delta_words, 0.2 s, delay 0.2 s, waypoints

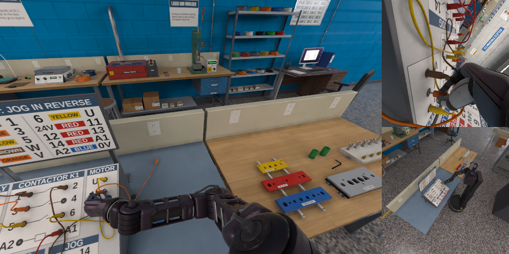R -323 486 277, -45 24 86, -87 9 -48, 2, tips 12 27 104, 13 47 106, 6 38 53, -9 36 47, -18 35 43. Base. Head -43 35. Camera 670, 0 57 82, 100 0 0

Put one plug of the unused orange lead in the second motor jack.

R down 5 away 4 cw 1 tipright 1 close 2t503521492i504478490m500500500r500500500l500500500 B500500500 E501500
